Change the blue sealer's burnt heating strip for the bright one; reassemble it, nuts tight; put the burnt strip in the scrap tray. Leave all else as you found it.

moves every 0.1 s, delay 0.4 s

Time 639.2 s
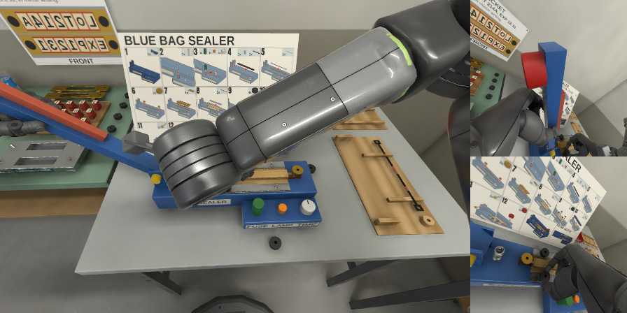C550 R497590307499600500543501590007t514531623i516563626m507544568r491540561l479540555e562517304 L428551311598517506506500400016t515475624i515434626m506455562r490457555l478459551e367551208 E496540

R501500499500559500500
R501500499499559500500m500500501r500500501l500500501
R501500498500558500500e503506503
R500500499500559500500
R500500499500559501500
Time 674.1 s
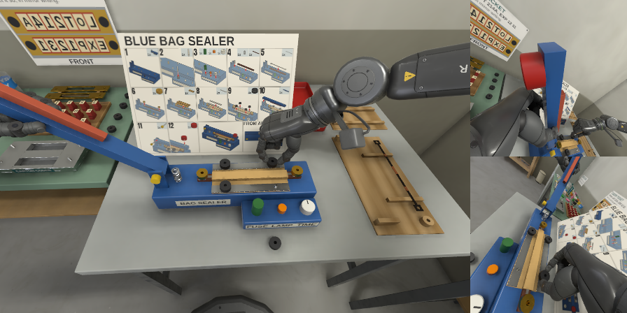C550 R524590324500600500402500519009t516530624i516564625m507544564r490542557l478541552e605508281 L428551311598517506506500400016t514476624i515434626m506455562r490457555l478459551e366551208 E496540

Rt500496500i500503500
Ri500503500m500500501
Ri500503500m500499506r500497503l501498503
Rt500499500m500500507r499498506l501497504
R501499499500493500500m500501507r499499505l500498504
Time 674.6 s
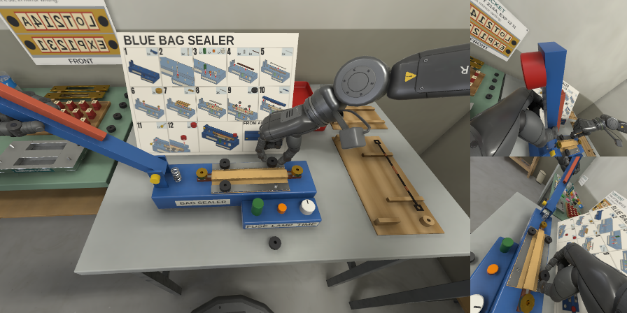C550 R524590324500600500402500519013t515527624i515566625m507545562r491543556l478542551e606509281 L428551311598517506506500400016t514476624i515434626m506455562r490457555l478459551e366551208 E496540

R501499500500475500500m500500506r500499503l500499502
R502500500500460500500m500500502r500500502l500500502
R502500500500449500500m499500502r500500502
R501499499500442500500m499500502r500500502l501500502
R501499499500439500500r500500502
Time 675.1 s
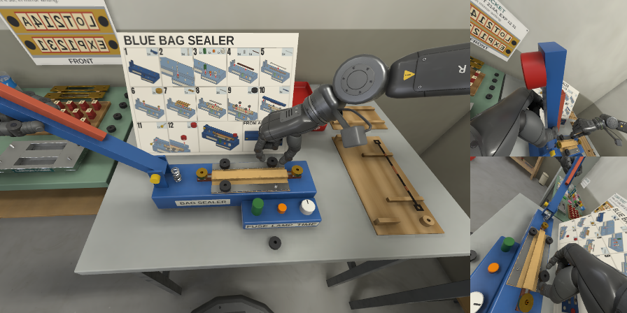C550 R524590324501600500401501511017t515525624i515570625m507544570r490541561l478540555e606511282 L428551311598517506506500400016t514476624i515434626m506455562r490457555l478459551e366551208 E496540

R501500499500438500500r500500502l500500502
R501500498500437499500r500500502l500500502e450507527
R501499498500437499500r500500502e449498520
R501499499500437499500
R501499499500438499500
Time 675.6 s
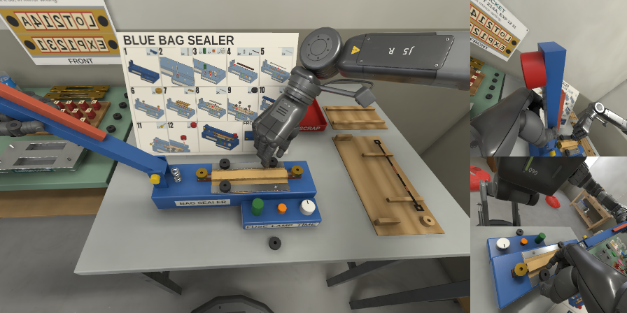C550 R524590324500600500435500424017t515525624i516570626m506544573r490541564l479539557e598525296 L428551311598517506506500400016t515476624i515434626m506455562r490457555l478459551e366551208 E496540

R501499499501438499500e464485503
R502499499501437499500e467475497
R502498499501438499500
R501499499500437500500e488476491
R501500500500437500500e496475489
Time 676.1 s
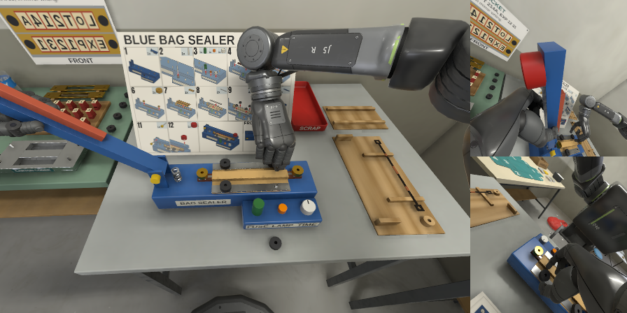C550 R524590323499600499551500414017t515525624i516570625m506544574r490541566l478539559e572525305 L428551311598517506506500400016t515476624i515434626m506455562r490457555l478459551e366550208 E496540

R501499499500438500500
R501499499500438500500
R501499499500438500500e528489489
R501498499501438500500
R501498499501438500500e548504487
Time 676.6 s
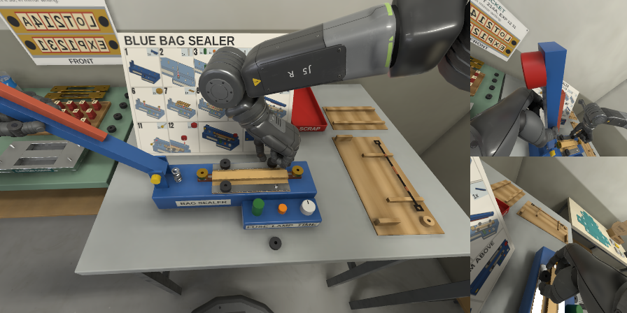C550 R524590324500600500600500508017t515525624i516570625m506544574r490541566l478539559e568514302 L428551311598517506506500400016t515476624i515434626m506455562r490457555l478459551e367551208 E496540

R501499499500438500500 Lt504485496
R501499499500439500500
R501498499500440501500e557516474
R501499499500445501500
R501499499501450501500
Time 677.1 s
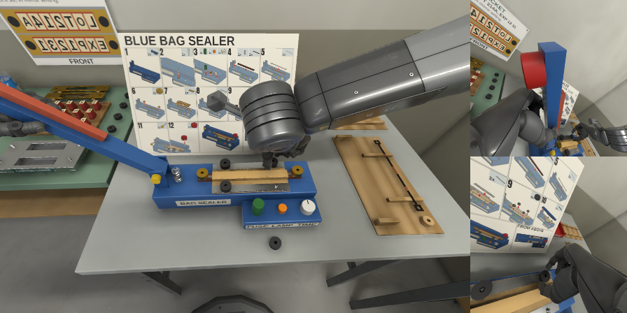C550 R524590324500600499536500593017t515525624i516570625m506544574r490541566l478539559e589513295 L428551311598517506506500400016t515476624i515434626m506455562r490457555l478459551e366551208 E496540

R502500500501456501500
R502499501500460500500
R501499501500465500500
R501499501500478501500e506504496
R501499500
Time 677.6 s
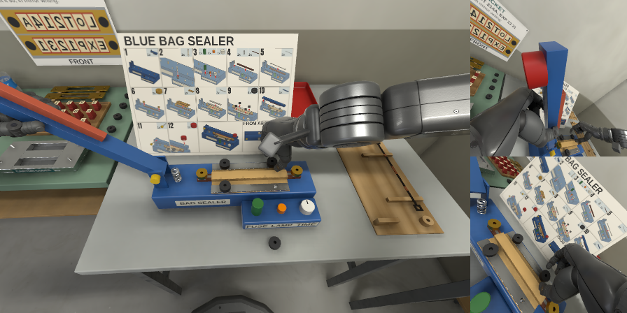C550 R523590324501600500444500583017t515525624i516570625m506544574r490541566l478539559e612523284 L428551311598517506506500400016t516476624i515434626m506455562r490457555l478459551e366551208 E496540

hold
R501499499500500500500
hold
hold
R501500499t500501501i500497500
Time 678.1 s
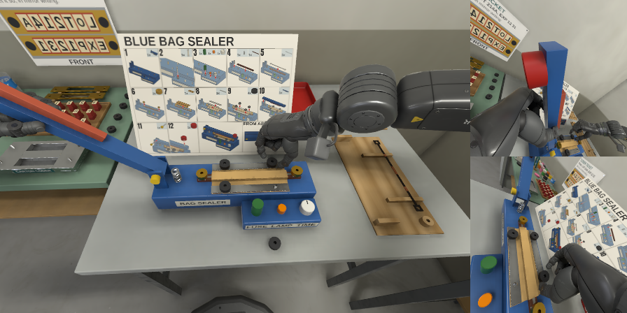C550 R523590324500600500420500560017t515525624i516570625m506544574r490541566l478539559e615525282 L428551311598517506506500400016t516476624i515434626m506455562r490457555l478459551e366551208 E496540

Rt500504501i500495500
Rt500504500
R501500499500503500500t500506500i500495500 Lt502485496
R501500499500515500500t500501500i500495500e500502502
R501499499500528500500t500503499i500497499e497507507
R501499499500536500500t501508498i501493498m500500499r500500498l501500499
R501499499500542500500t501512497i501490497m500500497r500500497l501500497
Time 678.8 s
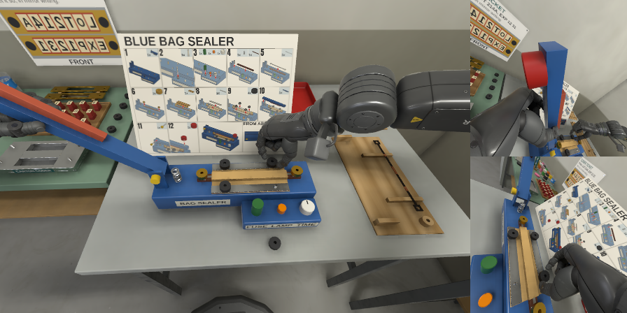C550 R523590324500600500420500560013t515527625i516566626m506544574r490541566l478539559e615525282 L428551312598517506506500400016t516476624i515434626m506455562r490457555l478459551e366551208 E496540

R500499499500548500500i501490497
R500499499500553500500t502511497i501489497m500500497r500500497e457480526
R501499499500557500500m500500497r500500497l500500498
R501499500500561500500m500500497l500500498
R501499500500563500500t503511497m500500497r500500497l500501498e441491523
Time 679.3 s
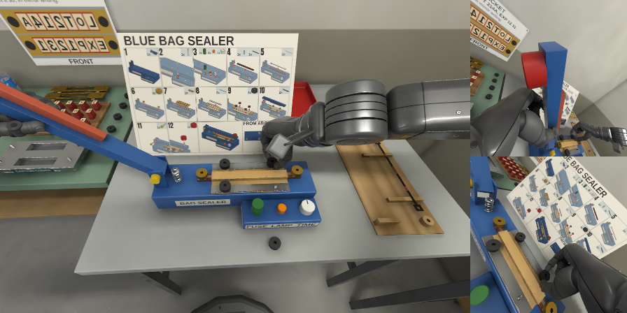C550 R524590324500600499458501591009t514530624i516564625m506544573r490541564l479539558e611525287 L428551311598517506506500400016t515476624i515434626m506455562r490457555l478459551e366551208 E496540

R501499499499564500500e443487515
R501500499499564499500t504512497m500500497r500501497l500501498e447484508
R501499499499563499500e453485503
R501499499500563500500m500500497r500501498l500501498e462491502
R501499499500563501500
